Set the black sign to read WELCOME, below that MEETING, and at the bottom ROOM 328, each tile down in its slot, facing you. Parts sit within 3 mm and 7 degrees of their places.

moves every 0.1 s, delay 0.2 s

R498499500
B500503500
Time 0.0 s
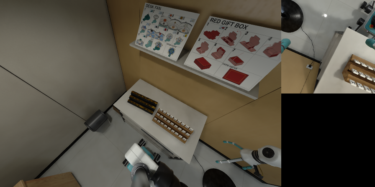C556 R653700252500600500426500568175t500404700i583548700m417548700e617612171

B499510501
B498520502
B498530503
B497539504
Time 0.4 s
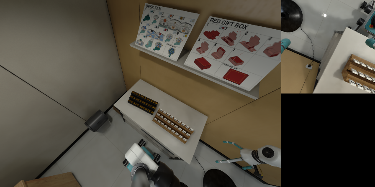C555 R651701253499600501426499568175t500404700i583548700m417548700e614612174

B496547504
B496553505
B495559506
B495563506
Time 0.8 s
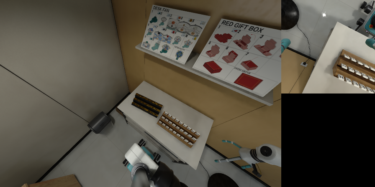C555 R650700254500600500426500567175t500404700i583548700m417548700e615611175

B494566506
B494567507
B494568507
B495567507
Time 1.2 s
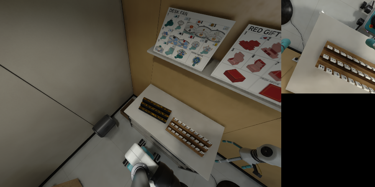C555 R652700253500600500426500568175t500404700i583548700m417548700e616611173

B495564506
B495560506
B496555505
B496548505
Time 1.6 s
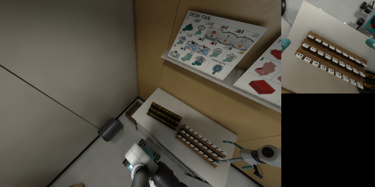C556 R653700252500600500426500567175t500404700i583548700m417548700e618612171

B496540504
B497532503
B499523502
B499513501
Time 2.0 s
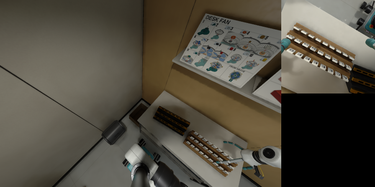C556 R655700250500600500426500568175t500404700i583548700m417548700e621613168

hold
hold
hold
hold
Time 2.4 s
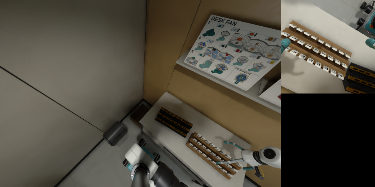C556 R655700250500600500426500568175t500404700i583548700m417548700e620613168

hold
hold
R496497502 B500500500
Re500506498
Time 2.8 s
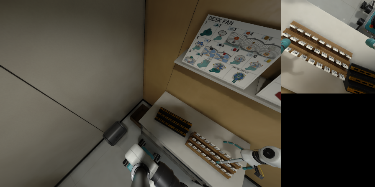C556 R653700252500600500426500568175t500404700i583548700m417548700e617613171

Re499510497
R499498499e498514497
Re497515498
Re497516498
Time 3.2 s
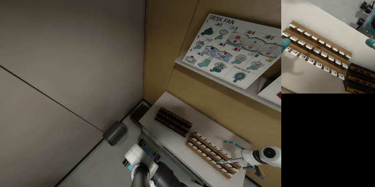C556 R653698252500600500426500568175t500404700i583548700m417548700e617611171

R498498500e497516498
R498499500e498516499
Re499513499
R498499500
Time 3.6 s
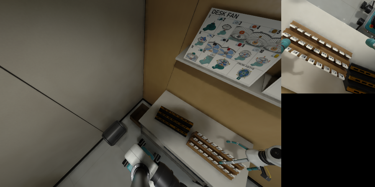C556 R653691251500600500426500568175t500404700i583548700m417548700e615609170

hold
hold
hold
R497500501
R495500502501499501500
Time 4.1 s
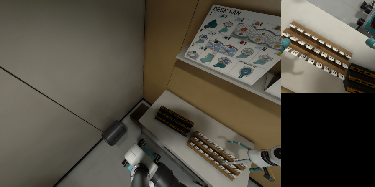C556 R653688251500600500426500568175t500404700i583548700m417548700e615609170

R492501503503498503500e500505496
R488502505505497505500e498505493
R484504507507497506500e497505491
R480504510509496507500e497505489
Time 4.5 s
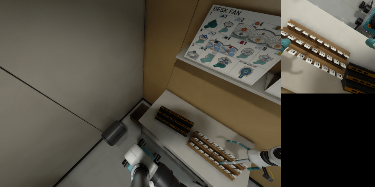C556 R651689252498600502425497566175t500404700i583548700m417548700e615609170

R477504512512495509500e496506487
R474503514514495510500e495506486
R472502517516495511500e495508484
R471499520519496512500e495510483
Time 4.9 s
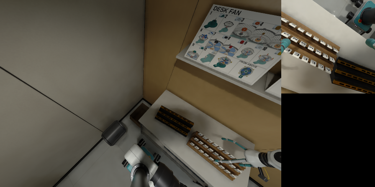C556 R644690256488598514423482561175t500404700i583548700m417548700e613609167

R472496522521497512500e494511482
R474493523523499512500e493513480
R477490525525502512500e493514479
R481488526526504512500e493516478
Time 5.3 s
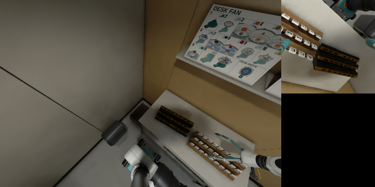C556 R633690265473590535424458550175t500404700i583548700m417548700e611611162

R488486526527507512500e493517479
R496486524527511511500e492519478
R505488521526515510500e492520478
R514492517524519510500e492521479
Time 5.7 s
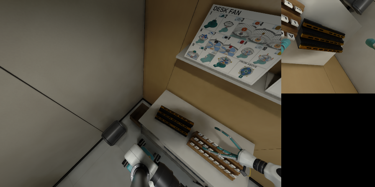C556 R627684276464569563435433536175t500404700i583548700m417548700e608615155

R521499512521522510500e492522480
R528509506517524510500e493524481
R532520499512526510500e493524482
R534533493507529511500e493526483
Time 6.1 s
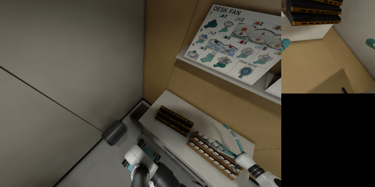C556 R633681284475543587452417527175t500404700i583548700m417548700e605621148

R536546489501531511500e494527485
R537554487494531510500
R535554486488528509500
R531548487484525508500
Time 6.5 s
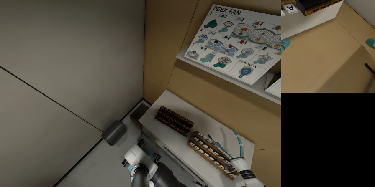C556 R649693282502534594475409534175t500404700i583548700m417548700e603630143

R526540488482521507500e505524500
R520533489481517507500e507523503
R512528489480513507500e509519506
R505525488479510507500e510518507
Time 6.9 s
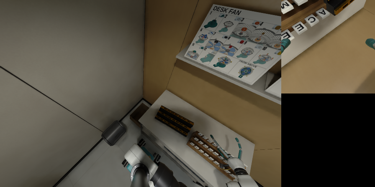C556 R662711276524552582497416554175t500404700i583548700m417548700e604641141

R499520488479508507500e511515510
R492517487479505508500e512515511
R486513486478503508500e512513511
R481509485479500508500e511511511
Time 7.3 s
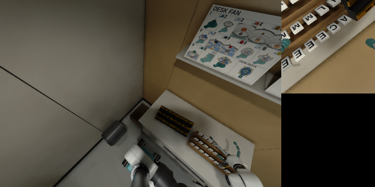C556 R664722271527572563511432573175t500404700i583548700m417548700e607648143

R477506484479498508500e512508512
R476503482480497508500e511506511
R475499482481496507500e510504512
R476496481482495507500e509503511
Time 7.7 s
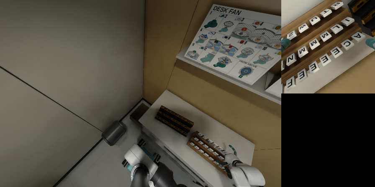C556 R657727264519588543517454587175t500404700i583548700m417548700e611652147

R477494482483494506500
R478492482484493506500
R480491483485493505500
R482490484486494504500
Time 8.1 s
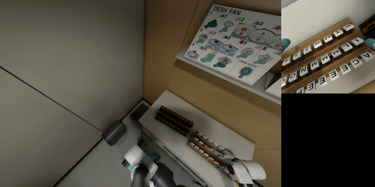C556 R649726256509597523514475596175t500404700i583548700m417548700e615653151

R485490486488495503500
R487490487490495503500
R489491489492496503500
R492492491494496502500
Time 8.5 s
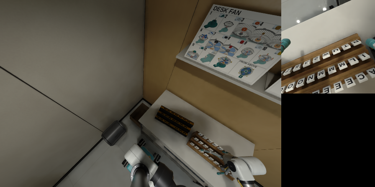C556 R642723248502600506507493600175t500404700i583548700m417548700e618654155

R494495494495497501500
R496496497
hold
hold
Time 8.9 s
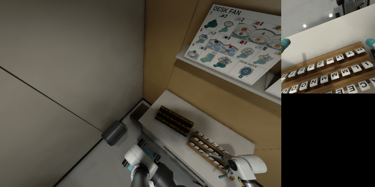C556 R640721245500600500503500600175t500404700i583548700m417548700e619654156

hold
hold
hold
R497498500
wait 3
R499496500t500502500i499499500m501499500
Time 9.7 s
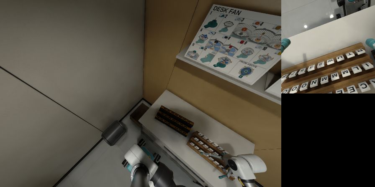C556 R639721245500600500503500600175t500404700i583548700m417548700e619654156

R499495501500501500500t500507500i494497500m506497500
R500494502500502500500t500512500i490494500m510494500
R500495502500504500500t500512500i490494500m510494500
R502496502500505500500t500511500i491495500m510495500
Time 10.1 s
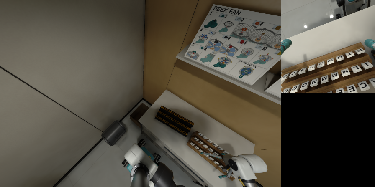C556 R639720246500600500504500600165t500411700i577544700m423545700e619654157

R502499503500506500500t500511500i490495500m510495500
R503502504500506500500t500511500i490495500m509495500
R503504504500507500500t500511500i491494500m509494500
R504505504500508500500t500511500i491494500m509494500
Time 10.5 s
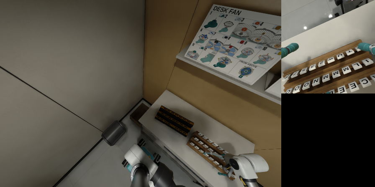C556 R641720247500600500511500599136t500426700i564538700m436538700e620654158

R505507504500509500500t500511500i491494500m510494500
R506509505500510500500t500511500i490495500m510495500
R506511506500511500500t500511500i490495500m510494500
R506512507500511499500t500511500i490494500m510494500
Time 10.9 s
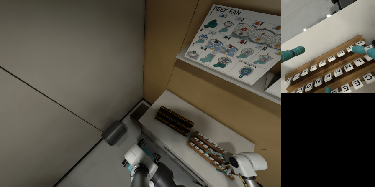C556 R643722248500600500520500598112t500439700i555531700m446531700e621655159

R506512507500511499500t500512500i490494500m510494500
R507512506500511500500t500512500i490494500m510494500
R507513506500511500500t500512500i490494500m510494500
R507514506500511500500t500512500i490494500m510494500
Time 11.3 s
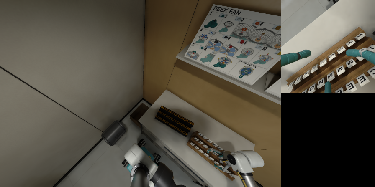C556 R646727250500600500533500594083t500454700i542524700m458524700e622656161

R506514506501512499500t500505500i490494500m510494500
R506515506501512499500t500505500i495497500m505497500
R506516506500511499500t500501500i499500500m501500500
R506518506500511500500t500510498i492495498m508495498
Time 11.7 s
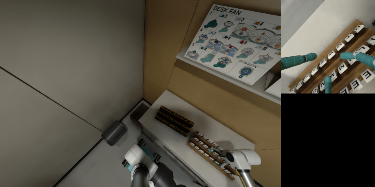C556 R649732252500600500547500588056t500465700i530517700m470517700e623658164

R506519506500510500500t500502500i498499500m502499500
R505519505500509500500t500507499i491495498m509495498
R504519504500508500500t500496501i502502501m497502501
R503518504500506499500
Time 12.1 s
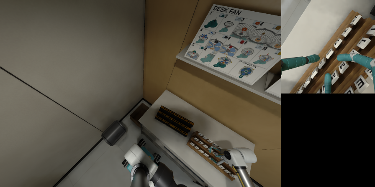C556 R651740254499600500559501581045t500471699i525514699m475514699e625661167

R502518503500505499500
R501516501500504499500
R501514501i501500500
R500513501501502500500
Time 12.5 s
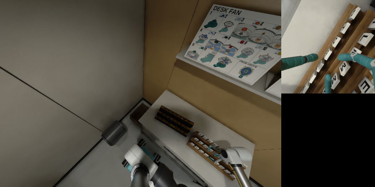C556 R653746255500600500564500577049t500469700i526516700m473516700e626663168

R500511501
R499510501500501500500
R499509500500501500500
R498508501
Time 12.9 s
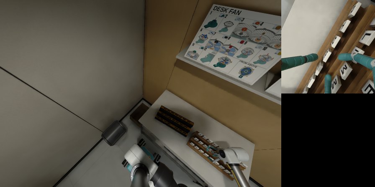C556 R654751256500600500566500575050t500469700i527516700m473516700e626664169

R499506500
R499504500
R499503500
hold
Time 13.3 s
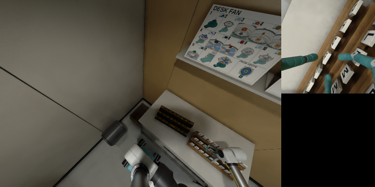C556 R654755256500600500567500574050t500469700i527516700m473516700e626665170

hold
hold
R497507499t500503500i497498500m503498500
R497515499t500509500i492496500m508496500
R497521499t500512500i489494500m511494500
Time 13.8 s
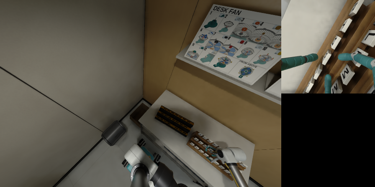C556 R654756256500600500567500574050t500469700i527516700m473516700e626666170

R498520500t500512500i489494500m511494500e501503503
R498514500t500512500i489493500m511494500
R498508500t500504499i496497499m504497499
Rt500513495i484490493m516490493
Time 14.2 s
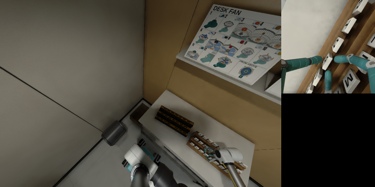C556 R653762256499600500567500574026t500481700i517510700m483510700e626667171

R498501500t500501500i497498500m503498500
Rt500508498i491494497m509494497
Rt500519493i480487491m520487491
Rt500531486i467479480m533479480
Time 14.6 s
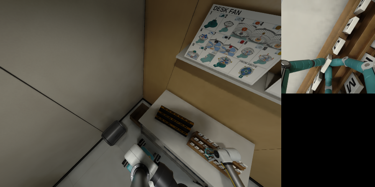C556 R653765256500600500567500574007t500487698i506505697m494505697e626667171

hold
Ri469479481m531479481
R499493500
R499484500
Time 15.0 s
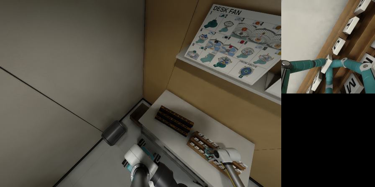C556 R653765256500600500567500574003t500489698i504505697m496505697e626667171

R498471502
R496458504
R490452512
R481452524
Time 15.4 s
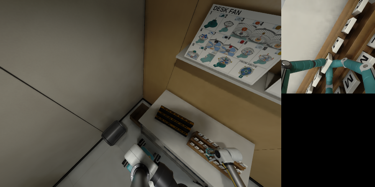C556 R653760256500600501567500574003t500489698i504505697m496505697e626666170

R471459538499499500500
R463468549499498500500
R458476556e515506545
R456483558500498500500e514506551
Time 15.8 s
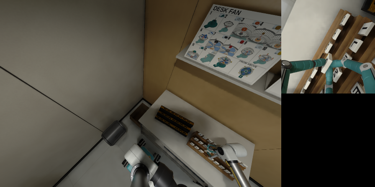C556 R646743266500600500566500575003t500489698i504505697m496505697e629665178

R455487559500498500500e512506555
R455491560500497500500
R455492561
R454493560500498500500
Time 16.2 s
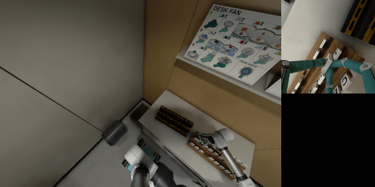C556 R633737284500600500565500576003t500489698i504505697m496505697e633667193

R455493560501498500500
R455493560501498500500e494503564
R455493559501498500500
R454493559
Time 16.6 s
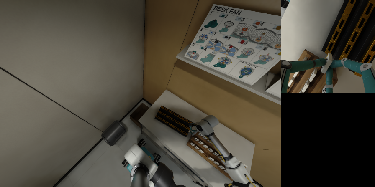C556 R617735306500600500563500578003t500490698i504505697m496505697e635670217

R454493560501498500500
R455493560501498500500
R455493560501498500500
R455494560500498500500e468495561
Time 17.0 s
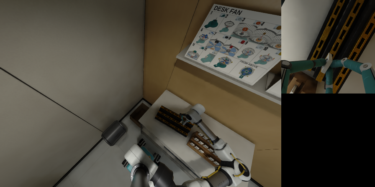C556 R602733327500600500561500579003t500490698i504505697m496505697e630670241

R455496559500498500500e464492560
R455499559501498500500
R457503555501498500500
R462509549501498500500
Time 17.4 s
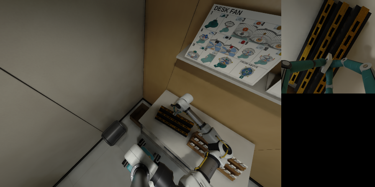C556 R584731351499600499559501581003t500490698i504505697m496505697e615668269

R472514536
R483518522501499499500
R492515510
hold
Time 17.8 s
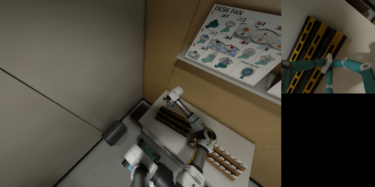C556 R573735367499600499557501582003t500490698i504505697m496505697e603670282

hold
R499500499501500500500
hold
hold
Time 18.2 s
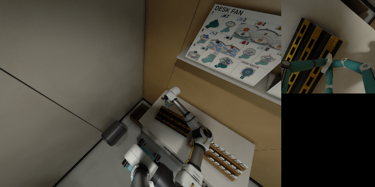C556 R572738369500600500556500583003t500490698i504505697m496505697e602671282

R498500499
R497501498499500500500
R497502497499499501500
R496502496
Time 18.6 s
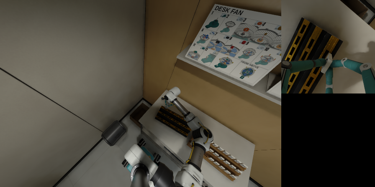C556 R572739369500600501556500583003t500490698i504505697m496505697e602671282

R497502496
R497503498
R498504499
R498505500
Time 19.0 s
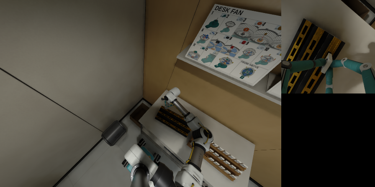C556 R571740368499600500556501583003t500490698i504505697m496505697e603672281

R499505500
R499505500
R498505500
R498505500
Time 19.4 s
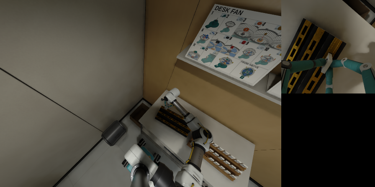C556 R571742368499600500556501583003t500490698i504505697m496505697e602673281

R498505500
R499505500
R499504500
hold
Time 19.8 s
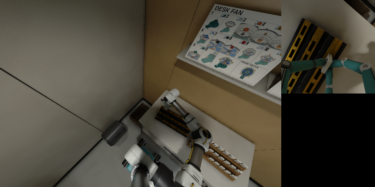C556 R571744368499600500556501583003t500490698i504505697m496505697e602675281

hold
Rt500522491i476484487m524484487
R499499499t500508497i492494496m508494496
Rt500499500i501500500m499500500
Rt500499500i501501500m499501500
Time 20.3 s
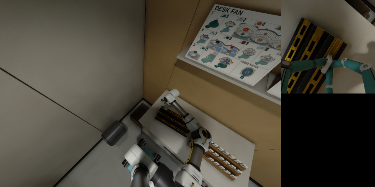C556 R571745368499600500556501583003t500489698i504505697m496505697e602675281

R499499500t500499500i501501500m499501500
R498496500t500498500i501501500m498501500
R498487500t500494500i506503500m493503500
R499476499t500485501i514506501m486505501e503485502
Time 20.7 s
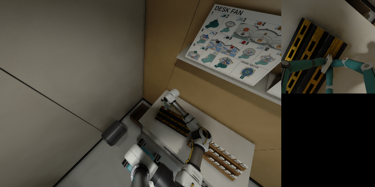C556 R571745368499600500556501583008t500487698i506507698m494507698e602675281

R506469493t500482501i519508501m482508501
R514468485t500488501i515506501m486506501
R529473472500501500500t500496501m492504501
R541478460500502499500
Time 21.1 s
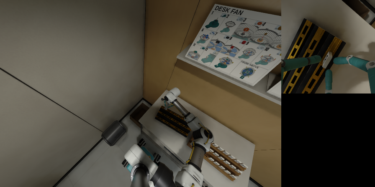C556 R572738367499600500556501583035t500473699i518513699m482512698e604671280

R551485452500503499500
R553490449i501500501m499500500e540497447
R554494448499502500500e537497444
R554496448499502500500e533497442
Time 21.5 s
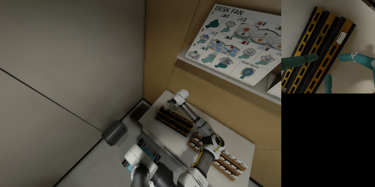C556 R585730355500600501557500582049t500469700i526516699m474516699e616668268

R554497448499503500500
R554497449499503500500
R554497449499503500500
R554497448
